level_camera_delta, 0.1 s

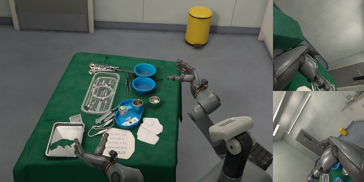R 194 913 1275, -90 -5 43, 43 -1 90, 96, tips 17 -13 122, 29 106 124, 6 107 125, -18 107 121. L -141 1038 974, -10 -4 99, 96 -28 9, 96, tips 17 13 122, 29 -106 124, 6 -107 125, -18 -107 121. Camera 1249, 2 63 78, 100 -3 0

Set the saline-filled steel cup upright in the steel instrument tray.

R500519500 L500519500
